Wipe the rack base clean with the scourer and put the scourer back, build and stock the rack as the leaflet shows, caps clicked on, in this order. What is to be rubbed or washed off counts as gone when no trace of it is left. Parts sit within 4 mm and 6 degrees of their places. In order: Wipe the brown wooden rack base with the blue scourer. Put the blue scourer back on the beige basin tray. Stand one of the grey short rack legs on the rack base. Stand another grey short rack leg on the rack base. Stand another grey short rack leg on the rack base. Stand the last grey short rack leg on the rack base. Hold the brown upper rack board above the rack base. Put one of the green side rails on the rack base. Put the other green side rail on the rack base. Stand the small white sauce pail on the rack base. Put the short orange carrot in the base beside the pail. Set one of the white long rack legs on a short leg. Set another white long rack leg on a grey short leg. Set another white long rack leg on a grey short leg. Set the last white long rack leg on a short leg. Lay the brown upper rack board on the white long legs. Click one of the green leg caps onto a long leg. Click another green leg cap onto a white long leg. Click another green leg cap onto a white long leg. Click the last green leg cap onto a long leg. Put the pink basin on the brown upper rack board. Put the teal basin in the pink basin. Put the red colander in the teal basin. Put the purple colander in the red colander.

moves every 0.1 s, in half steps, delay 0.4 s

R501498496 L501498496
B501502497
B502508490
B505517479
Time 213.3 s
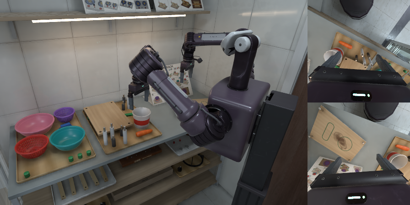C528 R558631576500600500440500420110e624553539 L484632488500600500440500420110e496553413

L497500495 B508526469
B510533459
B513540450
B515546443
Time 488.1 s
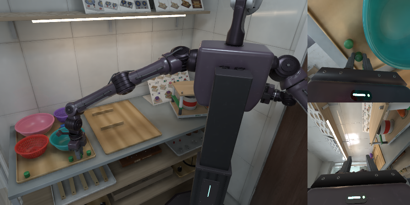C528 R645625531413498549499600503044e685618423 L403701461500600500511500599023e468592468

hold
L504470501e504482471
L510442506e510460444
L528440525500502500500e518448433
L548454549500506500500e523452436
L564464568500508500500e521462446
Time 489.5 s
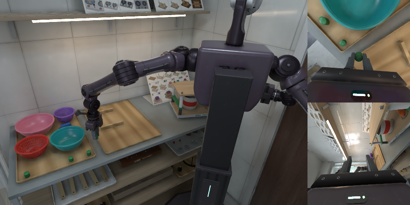C528 R645625531413498549499600503044e685618423 L426683487499600499520501598023e472568450

L574474578500506498500
L573474578500506500500
L573474578500508500500
L574474578500508500500e483514534
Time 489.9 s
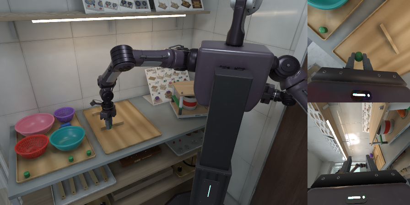C528 R645625531413498549499600503044e685618423 L442677505500600500526500597023e469557458

L573474578500508500500e481520543
L573472578500508500500e480520556
L573474578500508500500e480520566
L573474578500508500500e483524569
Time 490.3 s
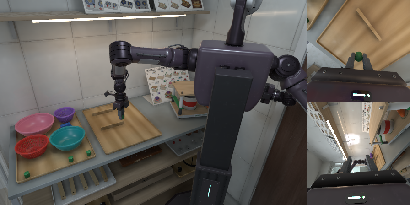C528 R645625531413498549499600503044e685618423 L458672522500600500531500595023e466558465

L572474576500508498500e487522579
L574474576500508498500
L573472578502508500500
L572474576500508500500
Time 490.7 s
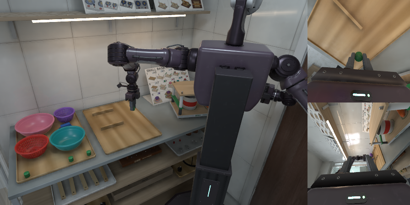C528 R645625531413498549499600503044e685618423 L474666540500600500537500593023e461563479

L572474576500508500500
L574472576500508500500
L574472576500508500500
L574474576502508500500e534512599
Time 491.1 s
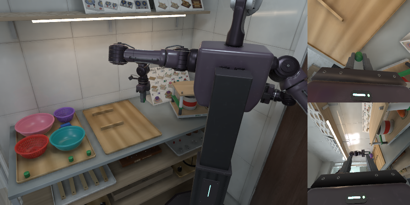C528 R645625531413498549499600503044e684619423 L490660558500600500542500591023e460567499

Re504492501 L574474578502506500500e544496599
Re504496499 L572472576500506500500e552482597
Re502500500 L570470577502508502500e559470591
L572474574502508500500e568458583
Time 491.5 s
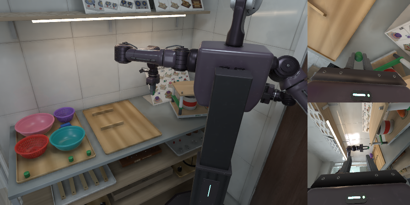C528 R645625531413498549499600503044e684618423 L506655576500600499548500588023e465571521

L574474576502508500500e577456581
Re499504506 L572472576500508500500e586450575
L572474574500508500500e597444567
L565474570502506500500e592460554
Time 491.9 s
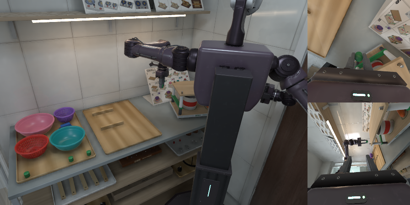C528 R645625531413498549499600503044e685618423 L522649593500600500553500585023e478565541

L556480559502506500500e581478542
L534506535
L514526515502502500500
L500522502
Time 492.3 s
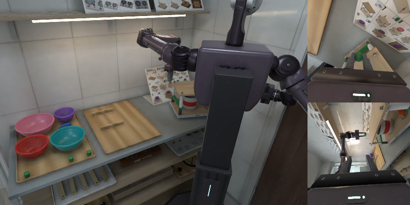C528 R645625531413498549499600503044e684618423 L538643611500600499557501582023e497554555

L498506498
hold
hold
hold
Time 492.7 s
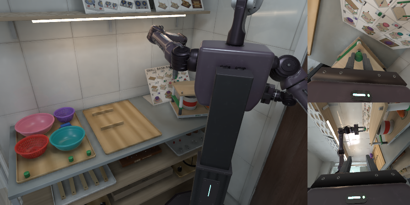C528 R646625531413498549499600503044e684618423 L544646618500600500559500580023e504555559

hold
L497500497
hold
hold
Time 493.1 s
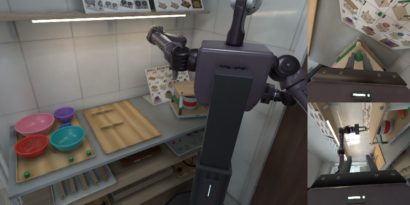C528 R645625531413498549499600503044e684618423 L544646618500600500559500580023e504555559

hold
hold
L498504498
L498508498500500502500
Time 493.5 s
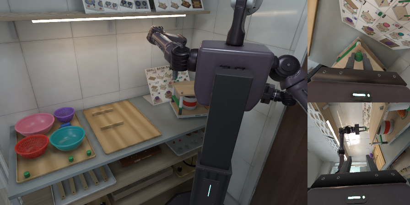C528 R645625531413498549499600503044e684618423 L544646618500600500559500580023e504555559

L498510498
L500508498
L500510498
L500510498
L499510496
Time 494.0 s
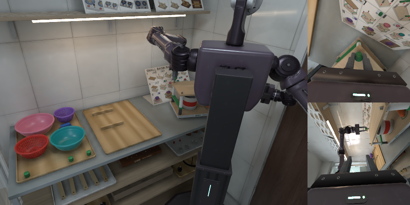C528 R645625531413498549499600503044e684618423 L544647618499600500559500580023e505556559

L499510496
L500506498
hold
hold
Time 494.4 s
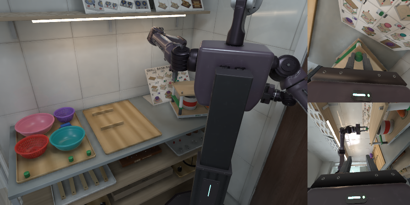C528 R645625531413498549499600503044e684618423 L544650618499600500559500580023e505557560

hold
L497502497
L497508497
L500510498
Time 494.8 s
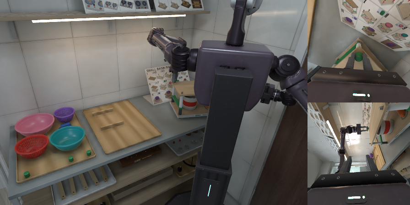C528 R645625531413498549499600503044e684618423 L544651619499600500559500580023e505557560

L500510498
L499514496
L497518497
hold
L498500500500500500500
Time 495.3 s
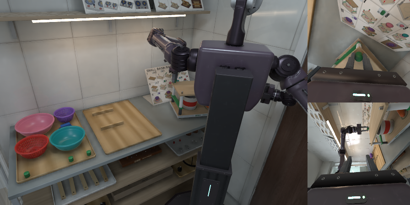C528 R645625531413498549499600503044e684618423 L544652619499600500559500580023e505558560

L498500498
hold
hold
hold
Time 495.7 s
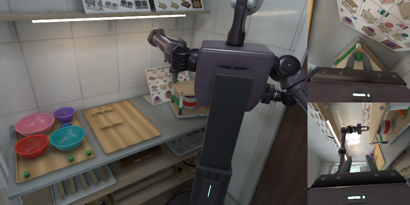C528 R645625531413498549499600503044e684618423 L544652619499600501559500580023e505558560

L500500498500500500500
L499500496500500500519
L497498497
L497498497
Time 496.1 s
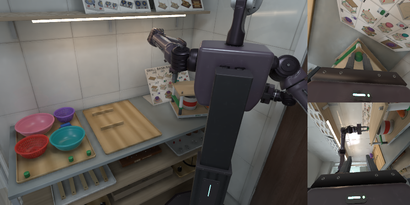C528 R645625531413498549499600503044e684618423 L544652619499600501559500580023e505558560

hold
hold
hold
L500496498
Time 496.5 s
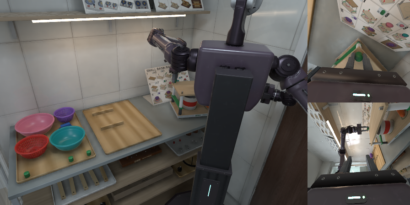C528 R645625531413498549499600503044e684618423 L544652619499600501559500580032e505558560

L500478498
L500456498
L499448496
L499454496
L500472498
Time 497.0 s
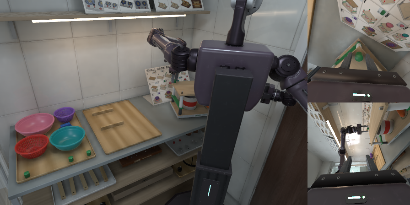C528 R645625531413498549499600503044e684618423 L544652618499600500559500580042e504557560

hold
hold
hold
B500500501
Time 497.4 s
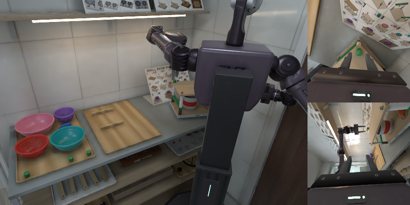C528 R645625531413498549499600503044e684618423 L544642618500600501559500580042e504554558

B500500509
B499500525
B499499542
B499499554
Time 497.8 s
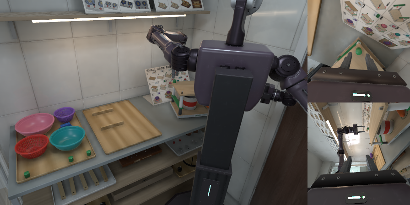C528 R645625531413498549499600503044e684618423 L544642619499600501559500580042e504554559

B499499560
L498498498 B499499558
B499499550
B499500535
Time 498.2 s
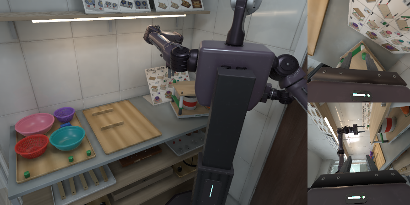C528 R639625536409498541499600503044e688618434 L530641614499600500552500586042e493554548

B500500516
hold
hold
hold
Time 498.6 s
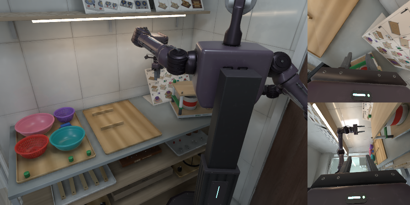C528 R625625543403498525498600502044e691618450 L505642602499600500537500593042e481554533

hold
hold
L481506471500494500495
L466516446500488500500
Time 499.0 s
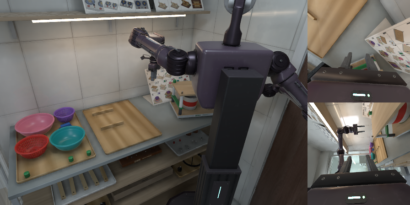C528 R625625544403498524498600502044e691618450 L503641601499600500536500593042e481554532

L451522427500486500500
L443526418500484500500
L442528412500480498500
L442528414500480498500
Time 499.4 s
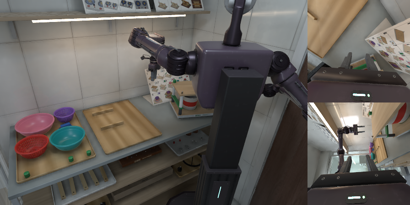C528 R625625544403498524498600502044e691618450 L501643597499600500533500595042e476555528

L442528414500482500500
L444528414500482500500
L444526414500482500500
L444526414500480500500
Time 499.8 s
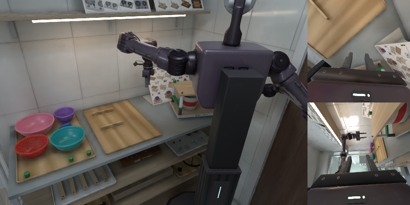C528 R624625544403498524498600502044e691618450 L489649579500600500520500598037e462560511

L444528414498480500500
L444528414498482500500
L444526414500482500500
L444526414500482500500
